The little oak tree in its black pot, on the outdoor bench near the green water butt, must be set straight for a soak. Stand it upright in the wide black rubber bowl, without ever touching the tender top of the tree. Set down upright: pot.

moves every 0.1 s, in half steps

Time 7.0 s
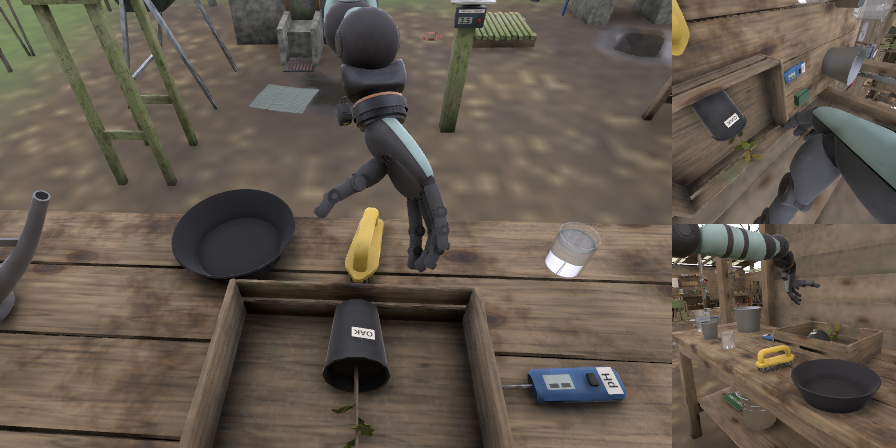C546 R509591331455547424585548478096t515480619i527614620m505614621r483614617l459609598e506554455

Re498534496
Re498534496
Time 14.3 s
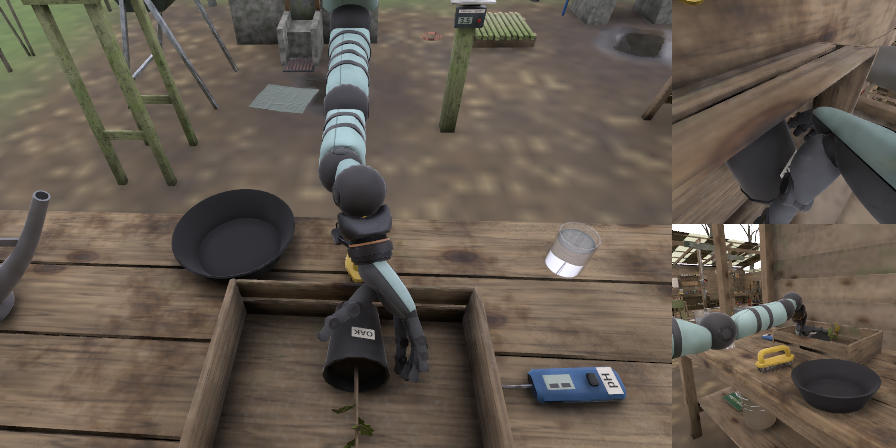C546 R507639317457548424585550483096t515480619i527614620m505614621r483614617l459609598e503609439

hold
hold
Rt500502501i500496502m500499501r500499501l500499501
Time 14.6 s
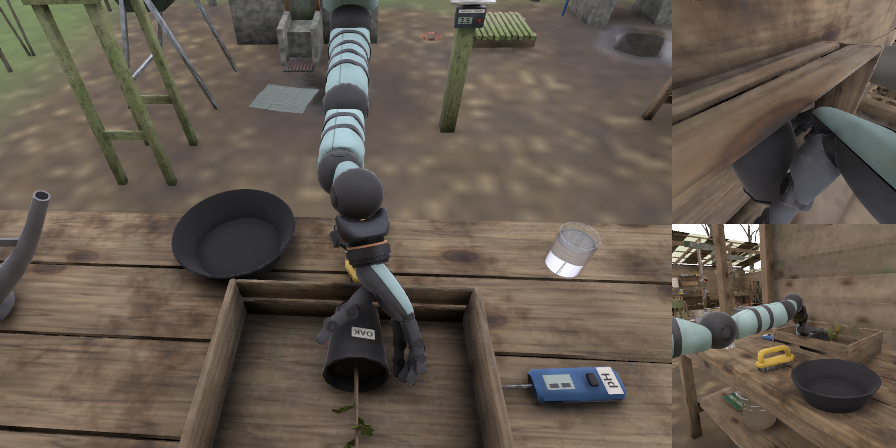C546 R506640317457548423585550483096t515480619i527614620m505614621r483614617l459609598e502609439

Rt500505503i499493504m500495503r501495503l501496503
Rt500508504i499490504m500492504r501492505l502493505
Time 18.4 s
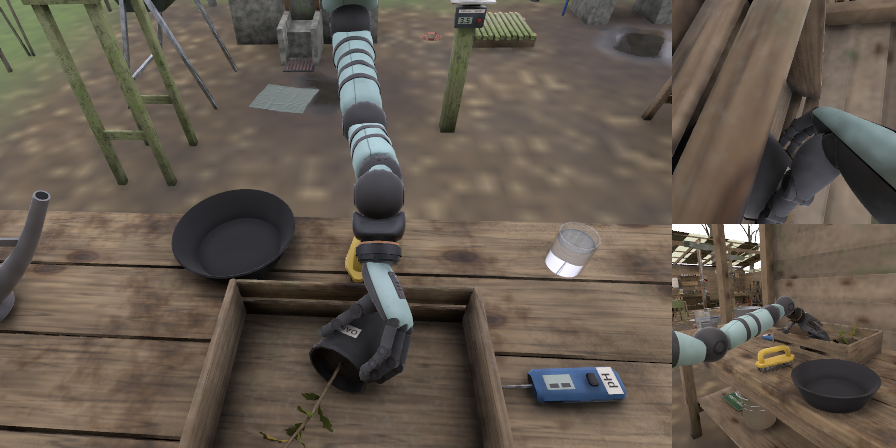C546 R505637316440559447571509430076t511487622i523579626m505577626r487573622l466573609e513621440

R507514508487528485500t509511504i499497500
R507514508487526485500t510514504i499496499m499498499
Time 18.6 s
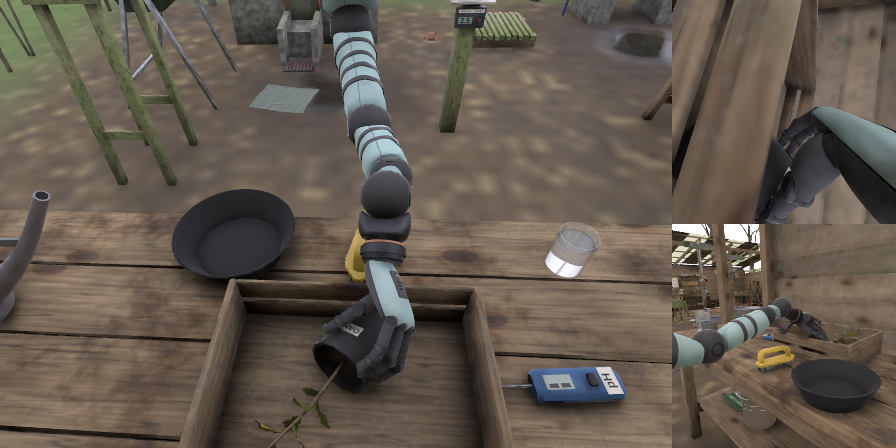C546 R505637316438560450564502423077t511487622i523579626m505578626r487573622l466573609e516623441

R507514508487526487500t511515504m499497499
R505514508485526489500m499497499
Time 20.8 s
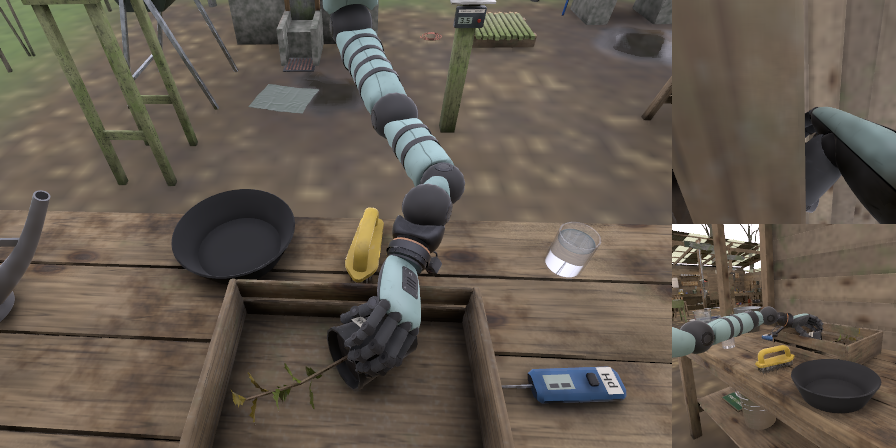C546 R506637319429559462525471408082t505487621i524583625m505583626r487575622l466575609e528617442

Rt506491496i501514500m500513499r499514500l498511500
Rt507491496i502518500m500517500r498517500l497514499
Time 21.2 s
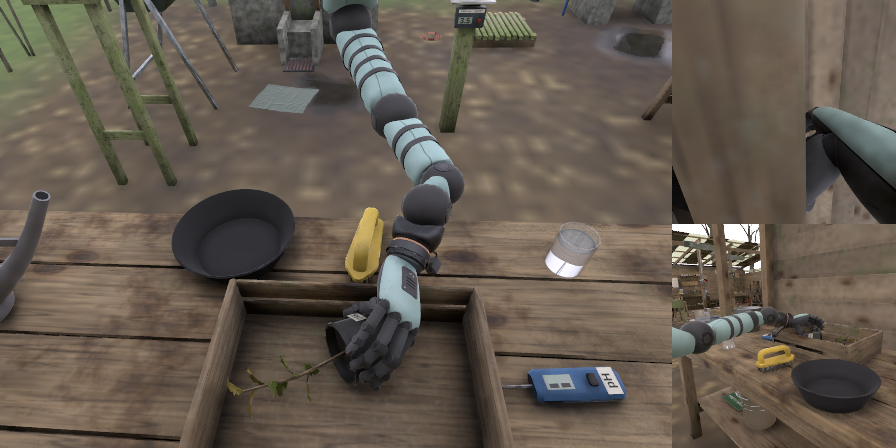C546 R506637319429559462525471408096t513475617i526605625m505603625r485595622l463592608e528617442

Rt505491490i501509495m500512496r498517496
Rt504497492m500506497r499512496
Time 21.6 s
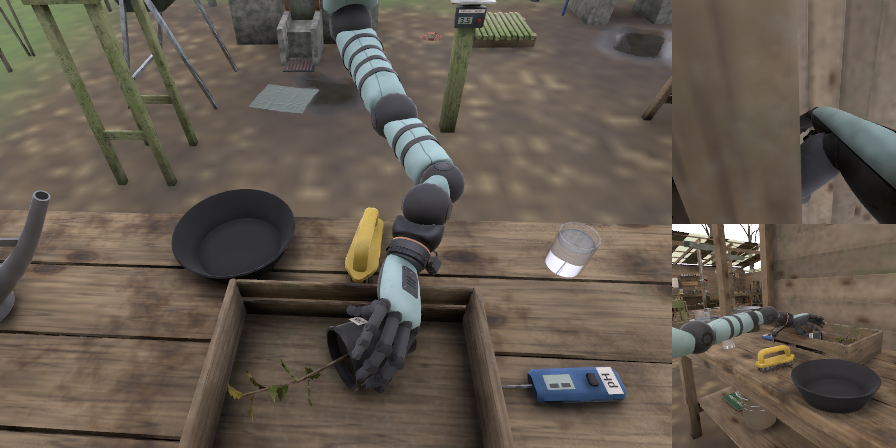C546 R506636319430560462526471408096t517471612i526610623m505614621r483613618l460605601e528617442

R498502504503490488500i500504497r500501499l499504497
R498504506503486484500t500495494i500504497
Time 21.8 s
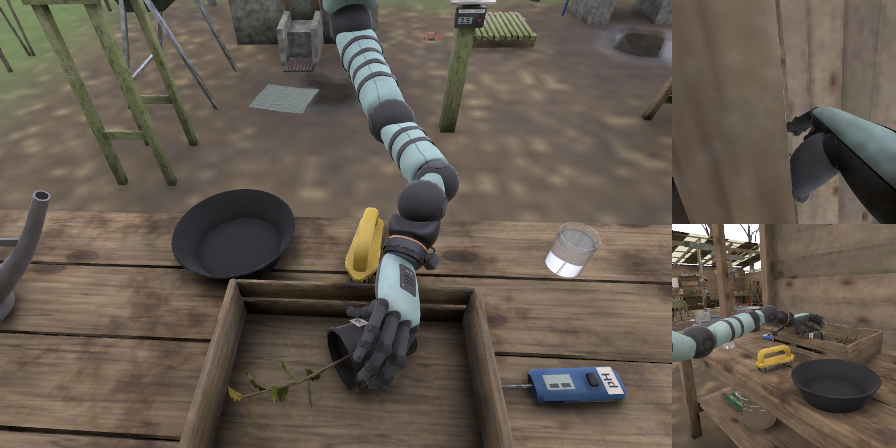C546 R507637319434563460528471408096t518472613i526610623m505615621r483614618l459608599e526622443

R497504508505482480500t500494494i500504497
R497504508505482478500t499493493i500504497
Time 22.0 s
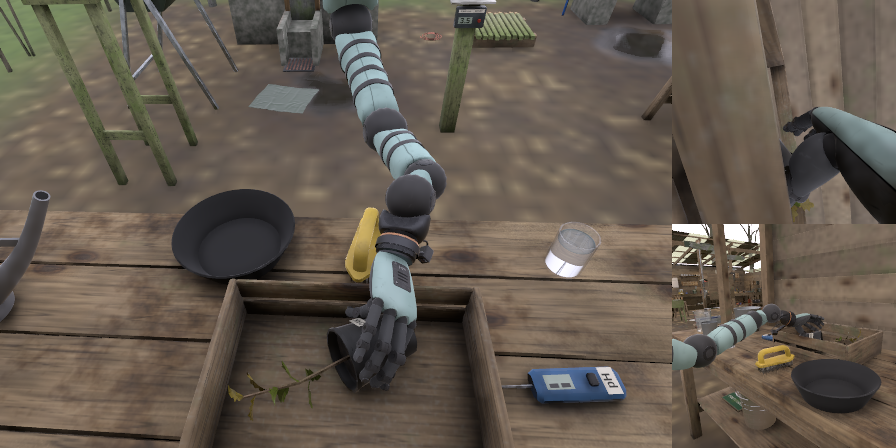C546 R507637320441569457532471410096t518472613i526610623m505615621r483614617l459609598e523628443

R498504506505482480500t498495496i500504497
R498504504505482480500t497498498i500504497
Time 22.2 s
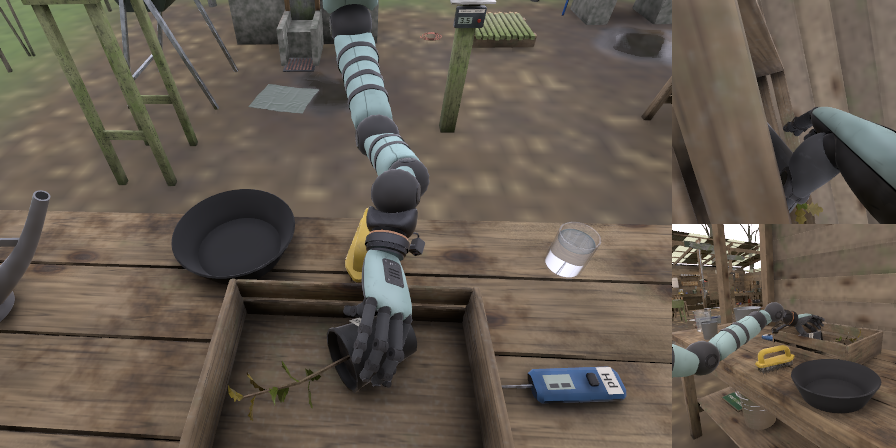C546 R507638320449574455536470411096t517470612i526610623m505615621r483614617l459609598e519632444

R498504504505482478500t498499500i500504497
R498506504505482478500t499500502i500504497
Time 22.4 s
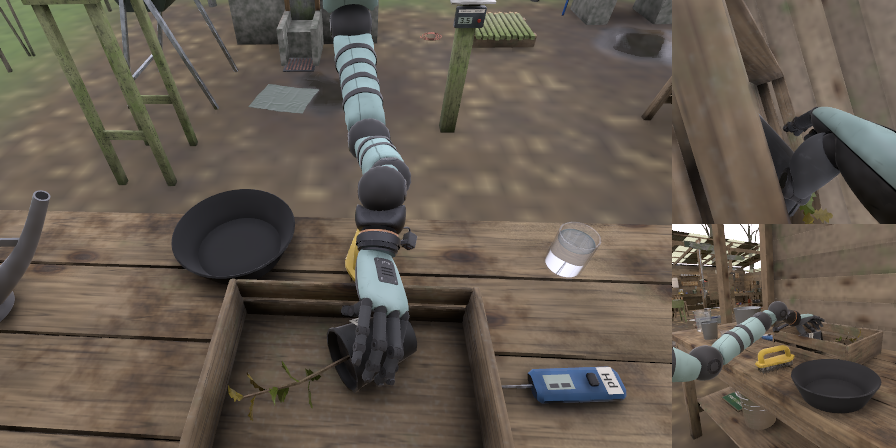C546 R507638321458578453539469413096t516470612i526610623m505615621r483614617l459609598e514634444

R498508504505482480500i500504497
R498506504505482480500t499501503i500504497
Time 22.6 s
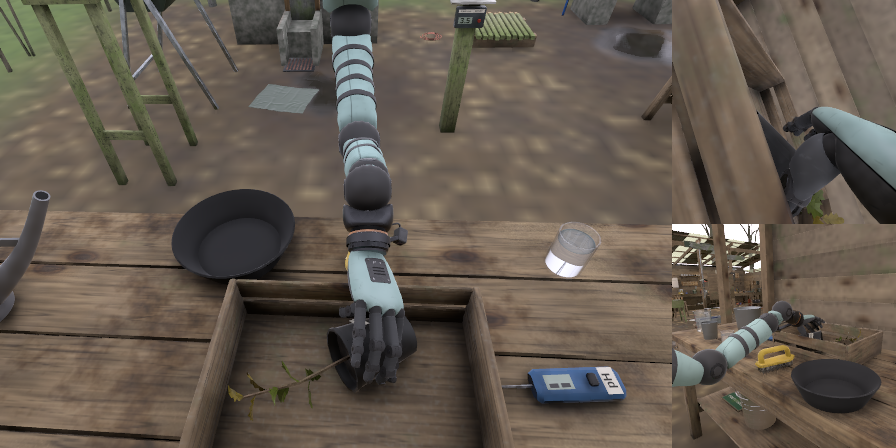C546 R507639321467582453543468415096t516470613i526610623m505615621r483614617l459609598e508635444

R498508502507482480500t499503502i500504497
R498508502507484480500t500504502i500504497
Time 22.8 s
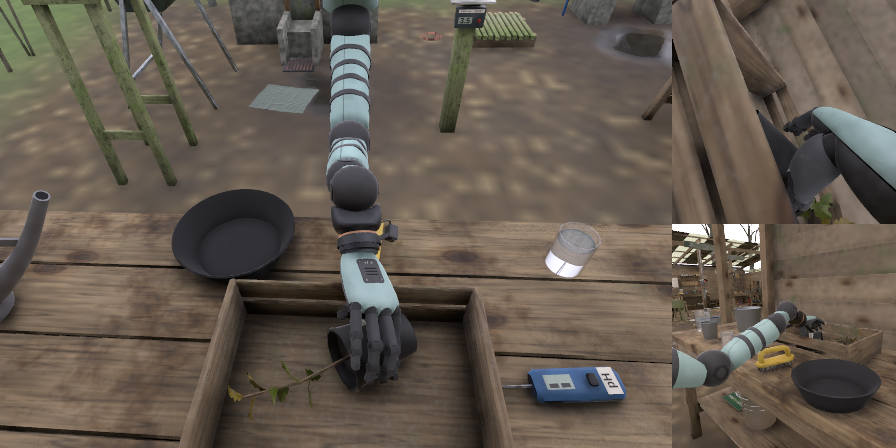C546 R507641322476585453546468417096t515471615i526610623m505615621r483614617l459609598e503633444

R498508502505484480500t500503501i500504497
R500510502505482480500t500503501i500504497
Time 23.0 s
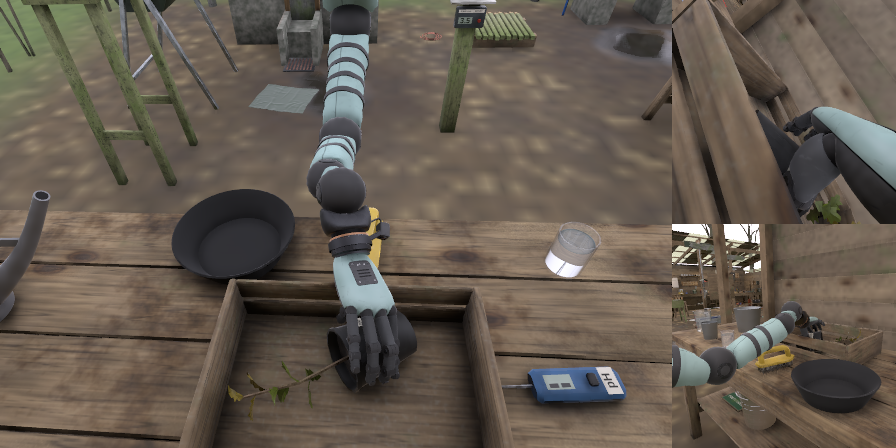C546 R507642322484587454549466419096t515475617i526610623m505615621r483614617l459609598e498631443

R498508500505482480500t500502500i500504497
R498508500505484480500t500503501i500504497
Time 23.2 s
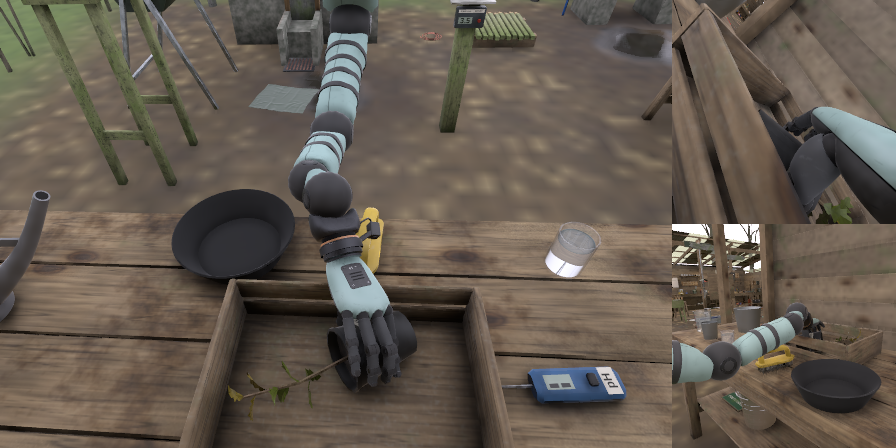C546 R507643322493589455551464422096t515476617i526610623m505615621r483614617l459609598e493626442

R498508500505486482500t500503501i500504497
R500508500505488486500i500504497
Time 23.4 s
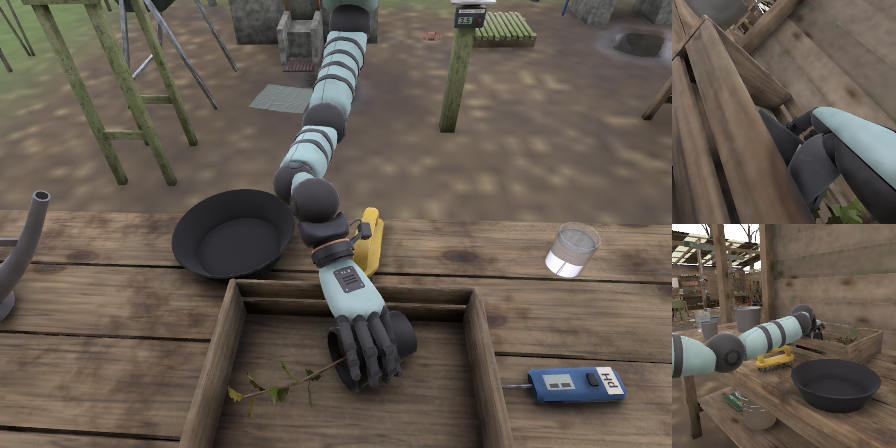C546 R508644322502590457553462424096t515478618i526610623m505615621r483614617l459609598e490619442

R500504500503490488500i500504497
R500502502i500504497
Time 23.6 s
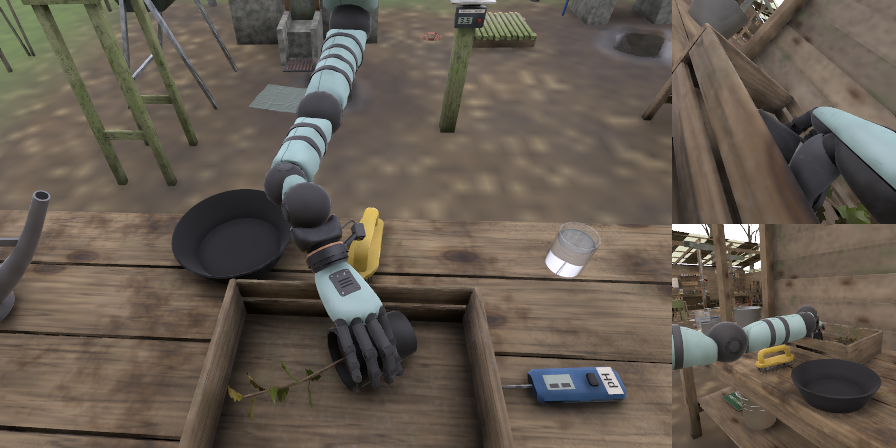C546 R508644322507590458554461426096t515479618i526610623m505615621r483614617l459609598e488612441

Ri500504497
Rt500501500i500504497
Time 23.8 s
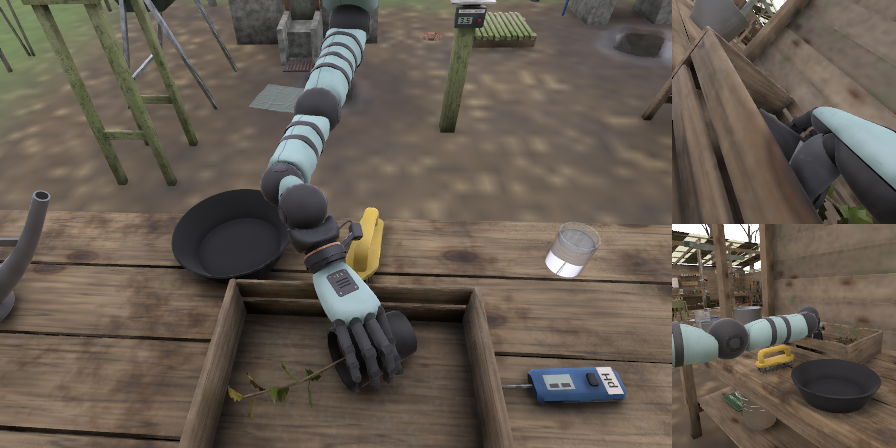C546 R508645323508590458555461426096t515479618i526610623m505615621r483614617l459609598e488612441

Ri500504497
Ri500504497
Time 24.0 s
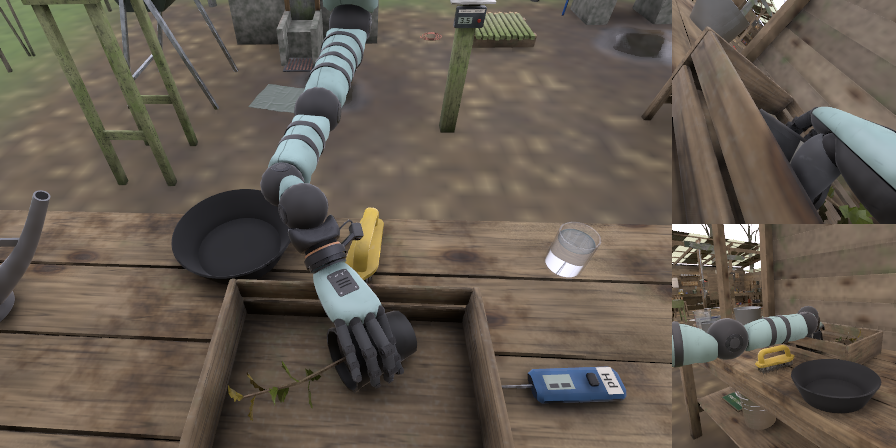C546 R508645323508590458555461426096t515480618i526610623m505615621r483614617l459609598e488612441

Ri500503497
Rt500502502i499493503m500497502r500497502l501497502
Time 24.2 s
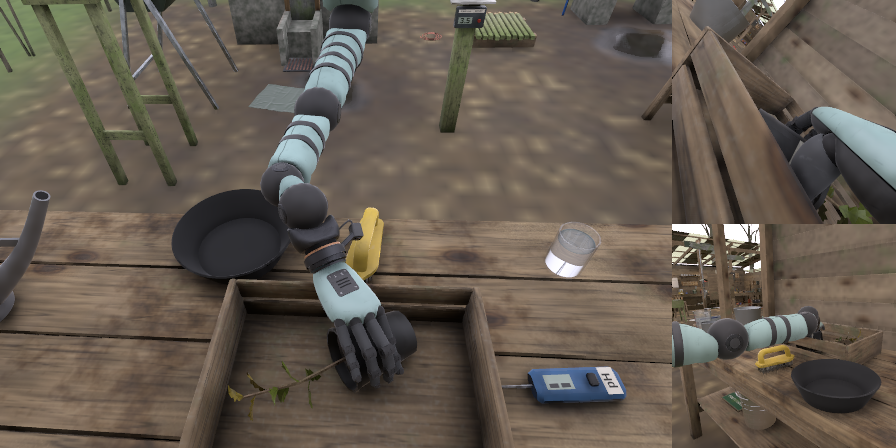C546 R508645323508590458555461426096t515480618i527612622m505615621r483614617l459609598e488612441

Rt500506504i499487504m500493504r501494504l501494504
Rt500509505i499487503m500490504r501491504l502492506
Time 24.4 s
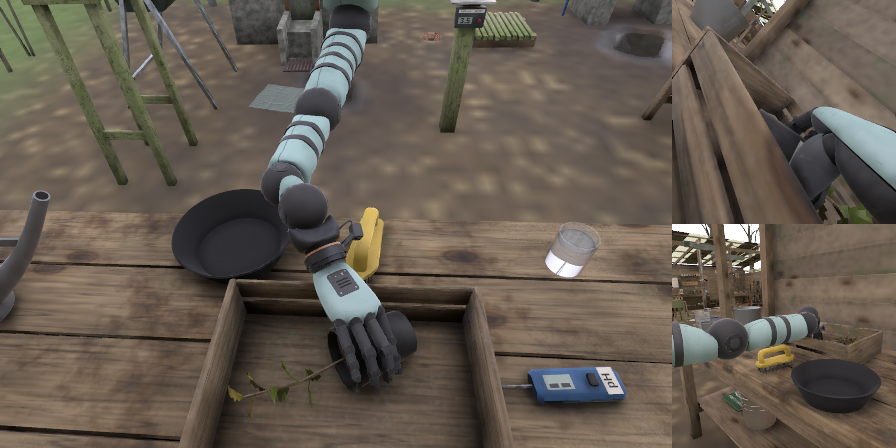C546 R508645323508590458555461426096t515482620i526605625m505612623r483612619l459606600e488612441

Rt500510504i499491501m500489503r501489503l502492505
Rt500511503i500504499m500489501r501489501l502491505
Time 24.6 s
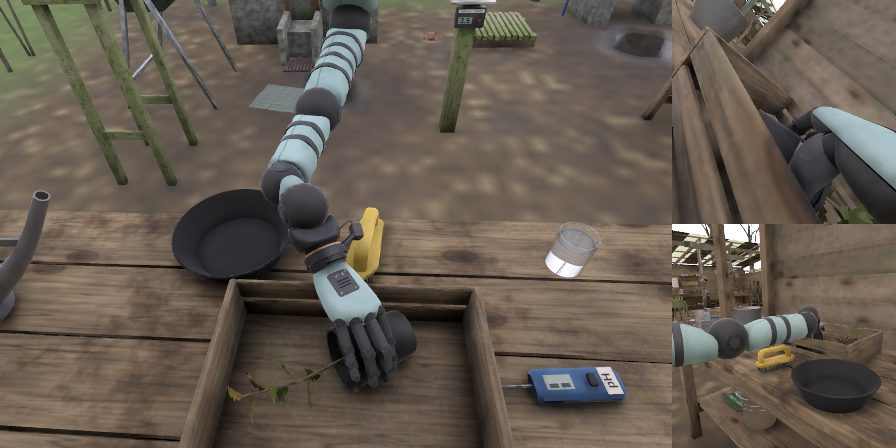C546 R508644323508590458555461426096t515488623i525597626m505604625r484605621l461601604e488612441

Rt500510501m500490500r501490500l502492504
Rm500490500r501491500l502492503
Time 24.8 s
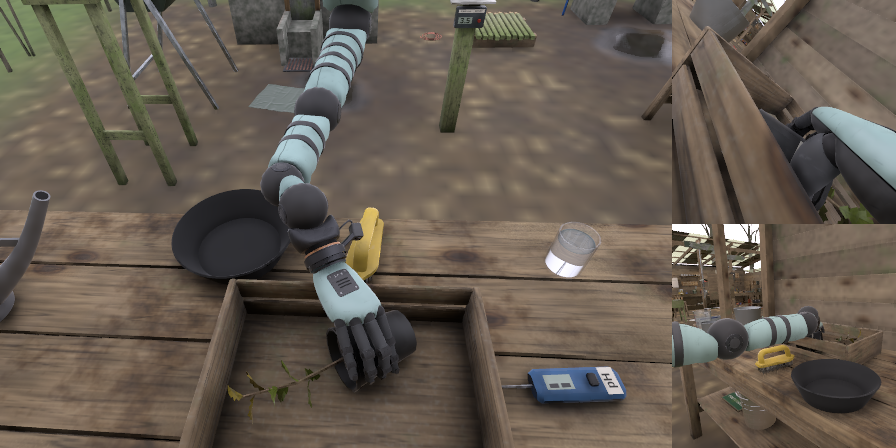C546 R508645323508590458554461426091t516495625i526603625m505597625r485598621l462595607e488612441

Rt499499500m500490500r500500501l502492503
Rt499508501i500495501m500499500r500498500l500501499
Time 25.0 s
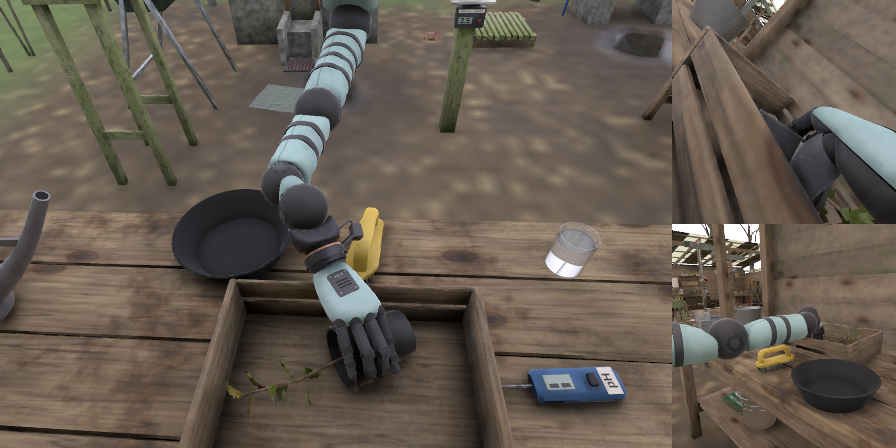C546 R508645323508590458555461426090t516494624i526604625m505594625r485596622l463590609e488612441

Rt500520502i499491502m500499500l499505498
Rt500528502i499489502m500498500r500498500
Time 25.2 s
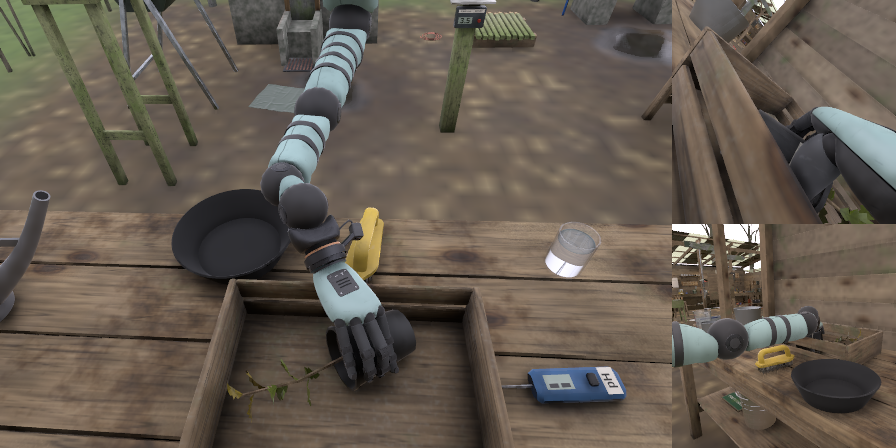C546 R508644323508590458554461426087t516495624i525600626m505595625r485596621l462592608e488612441

Rt500526502i500492502m500496500r500496501l499503499
Rl499501500
Rt501524502r500497500
hold
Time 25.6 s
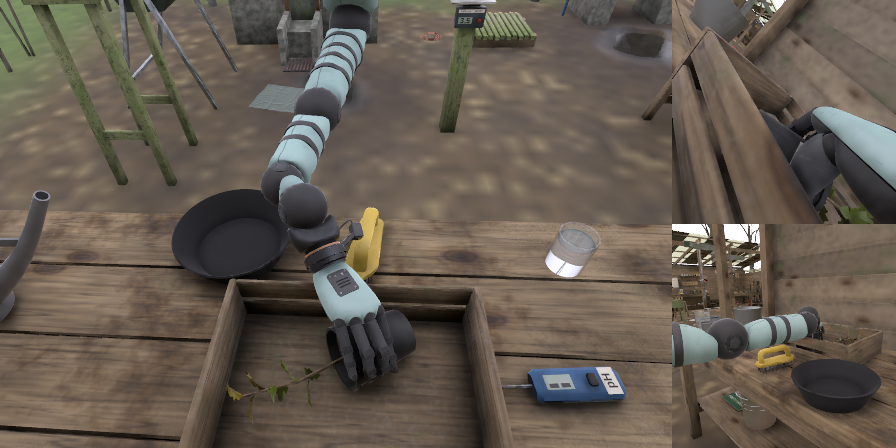C546 R508645323508590458554461426086t515496625i525600626m505595625r485596621l462594607e488612441

hold
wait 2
R500500498
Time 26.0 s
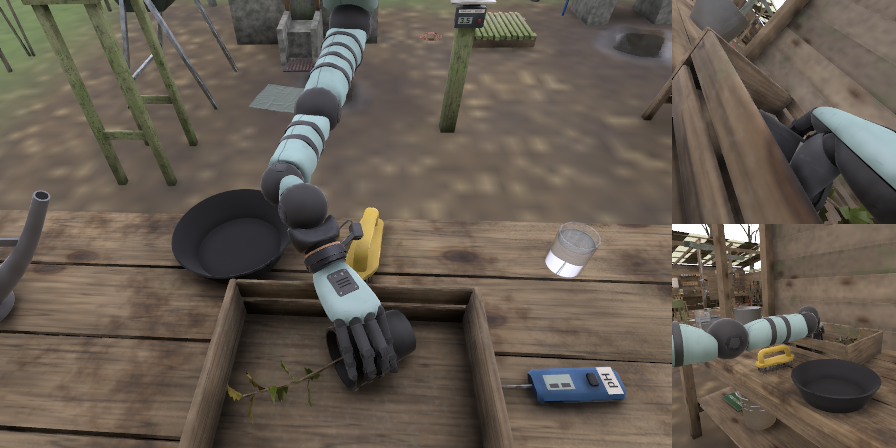C546 R508645323508590458554461426086t515496625i525600626m505595625r485597621l462594607e488612441

hold
R502500498
hold
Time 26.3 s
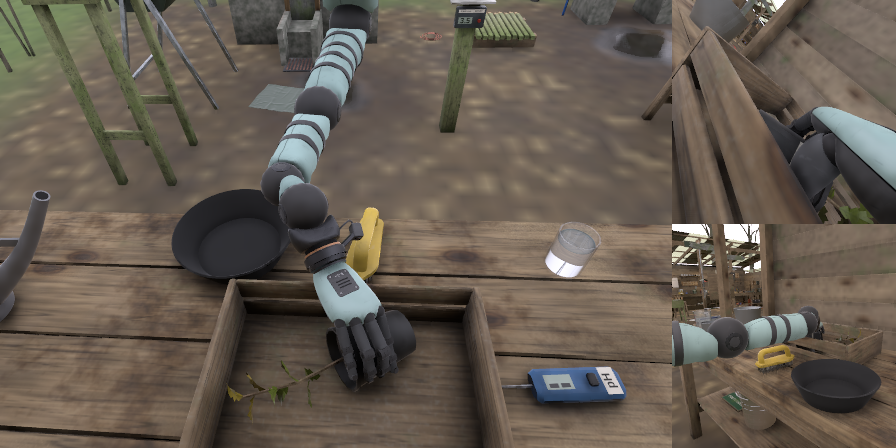C546 R508645323508590458554461426086t515496625i525600626m505595625r485597621l462594607e488611441

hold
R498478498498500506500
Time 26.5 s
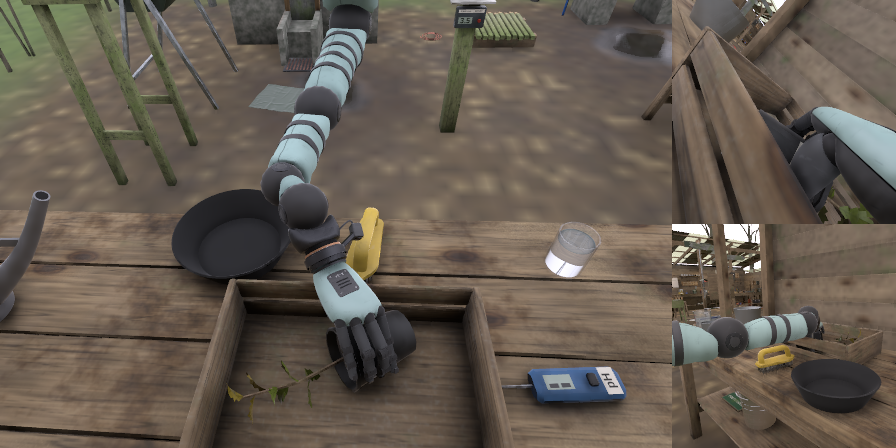C546 R508644323508591458555461426086t515496625i525600626m505595625r485597621l462594607e488611441

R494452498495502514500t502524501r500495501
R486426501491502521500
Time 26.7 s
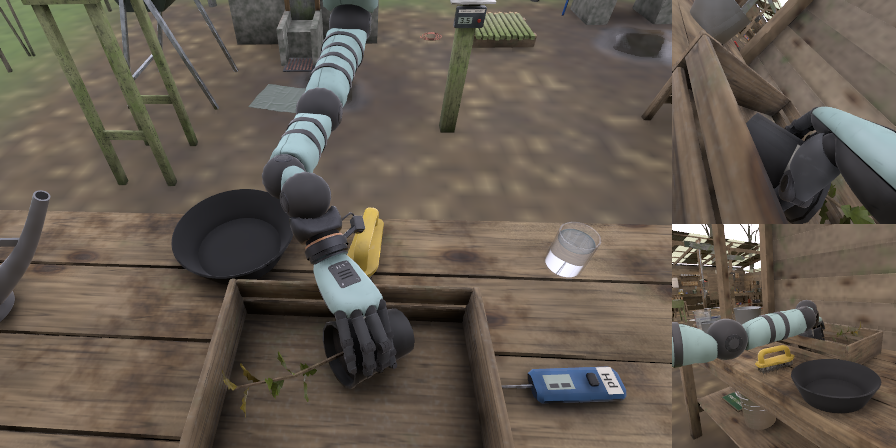C546 R507638322501590456557463426084t516498625i525598627m505596625r485597622l462594607e488612441

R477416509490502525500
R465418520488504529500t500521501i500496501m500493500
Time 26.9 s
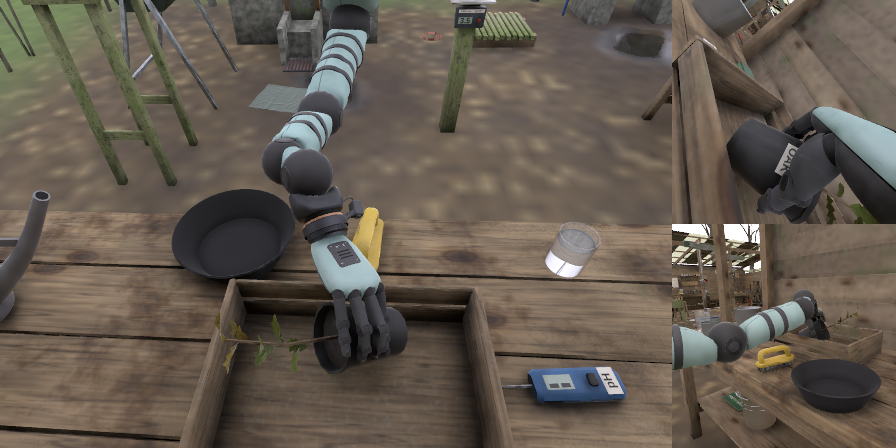C546 R503629324492588452560466427083t517499625i525597627m505596625r485597622l462594607e489614441

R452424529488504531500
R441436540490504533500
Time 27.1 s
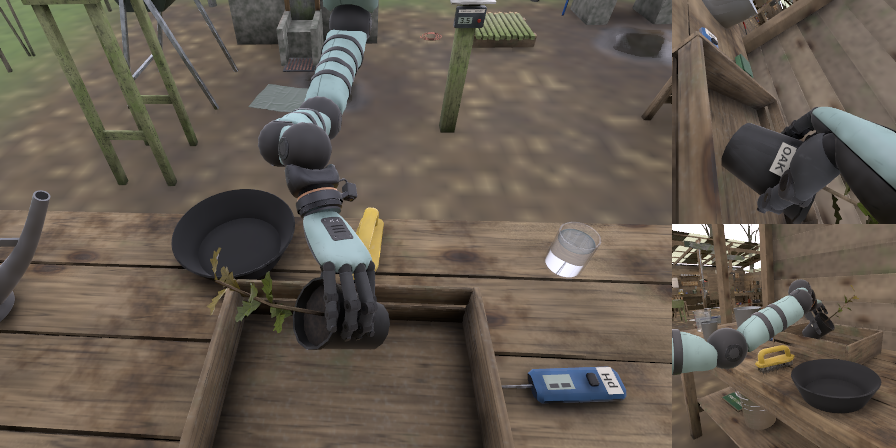C546 R497621327480584449563470428082t517499625i525597627m505596625r485597622l462594607e488618442

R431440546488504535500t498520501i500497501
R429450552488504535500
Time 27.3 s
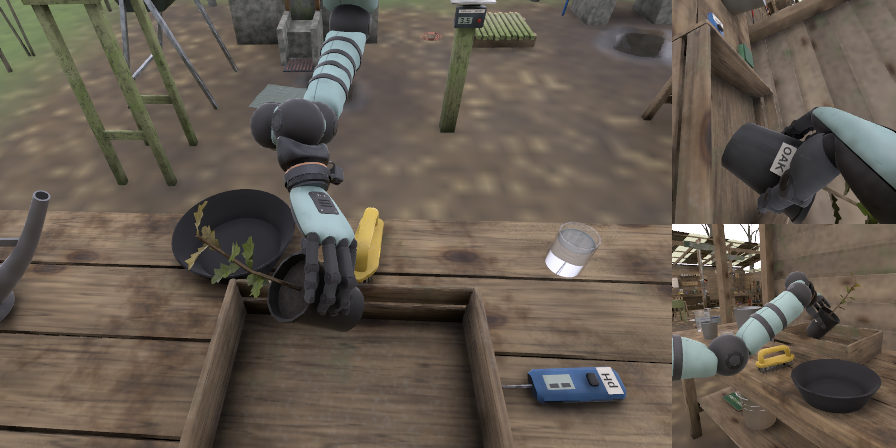C546 R489615333469578445565476428082t517499625i525597627m505597625r485597622l462594607e485621443

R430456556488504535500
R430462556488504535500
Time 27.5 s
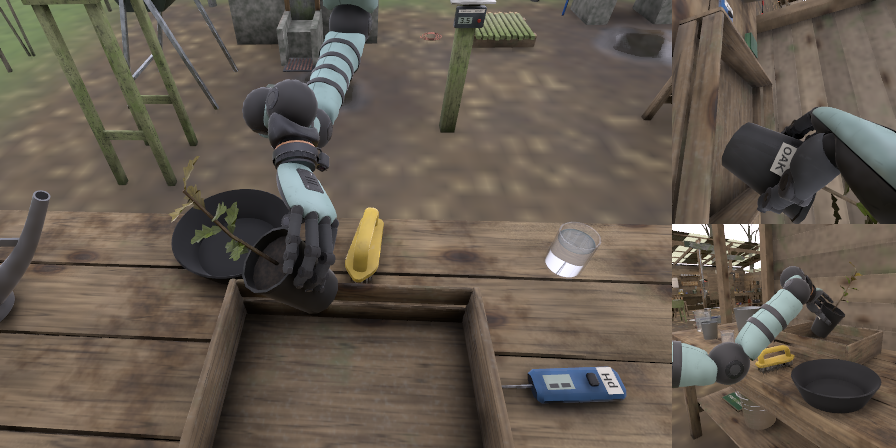C546 R481610339458570442567481428082t517500625i525597627m505597625r485597622l462594607e482625445

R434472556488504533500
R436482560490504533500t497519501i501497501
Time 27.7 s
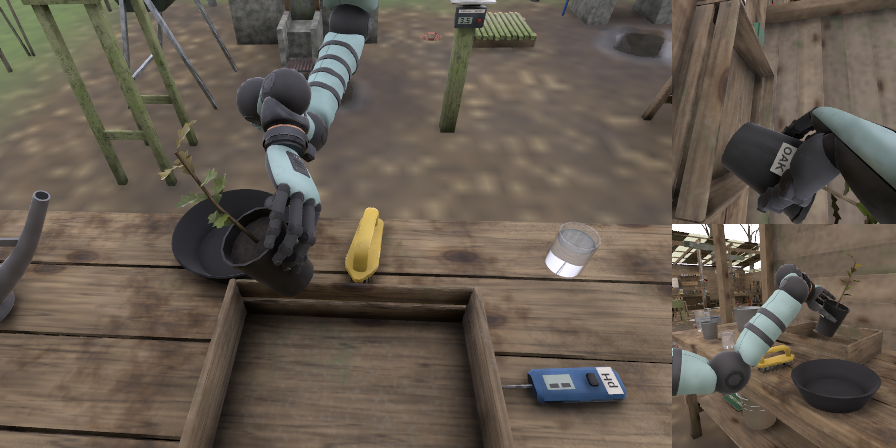C546 R474608345449561440568486428082t517500625i525597627m505597625r485597622l462594607e479629447

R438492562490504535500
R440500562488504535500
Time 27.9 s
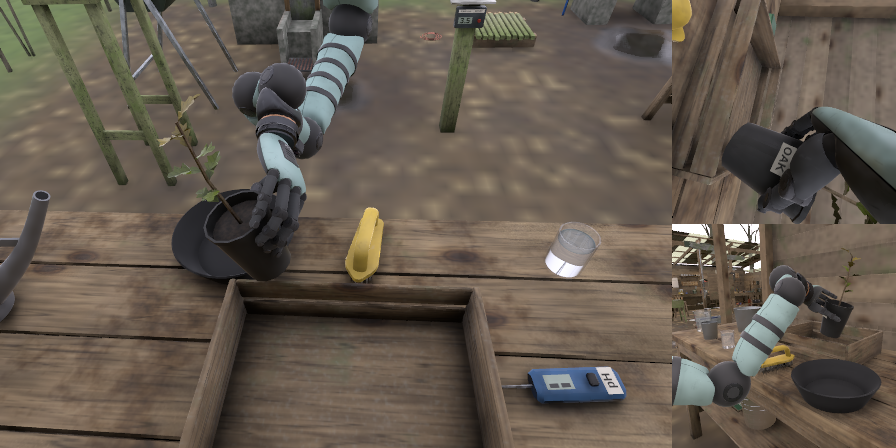C546 R467607352440551438568492427083t516499625i525597627m505597625r485597622l462594607e476634449

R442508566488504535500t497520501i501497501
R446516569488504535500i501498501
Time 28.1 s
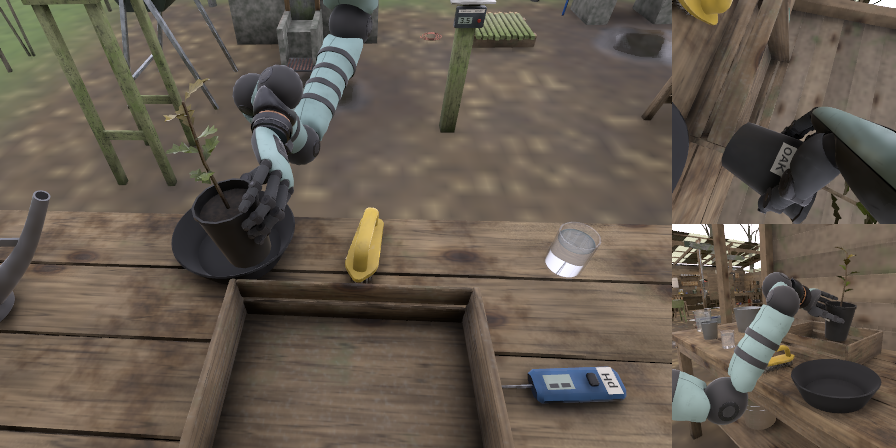C546 R460607360433539437568498427082t516500625i525597627m505597625r485597622l462594607e474641454

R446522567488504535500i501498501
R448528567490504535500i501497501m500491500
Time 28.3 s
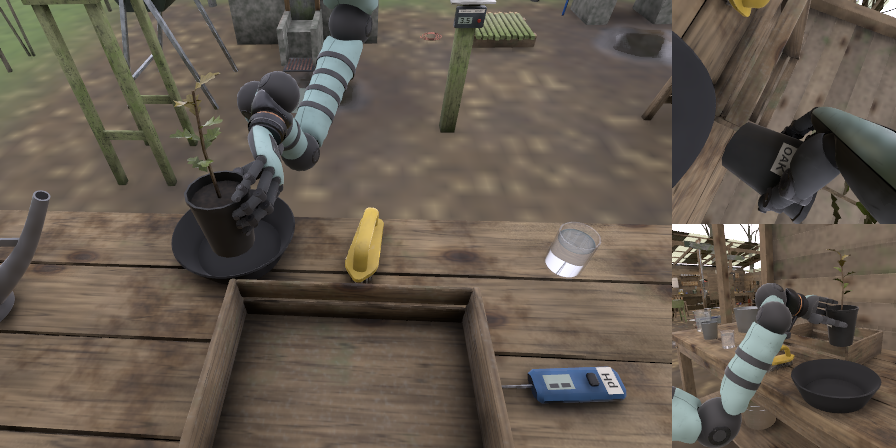C546 R454610367428527436567503426082t516500626i525597627m505597625r485598622l462594607e473651460

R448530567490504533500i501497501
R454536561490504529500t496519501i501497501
